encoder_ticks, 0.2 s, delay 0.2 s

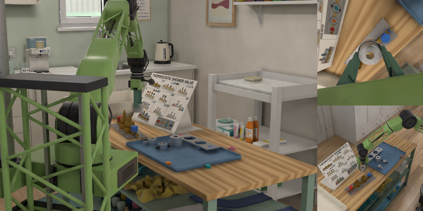R joints -13 55 75 0 51 94, 1009 224 149, 0 0 -100, -99 -16 0, 55. Torso joints 726. Base. Camera -1147 -697 628, 92 34 -20, 35 -94 0
1897,2671,2896,2047,2627,3120,55,726,0,0,2048

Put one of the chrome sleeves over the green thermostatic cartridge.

1851,2730,2722,2048,2739,2952,47,725,0,0,2048
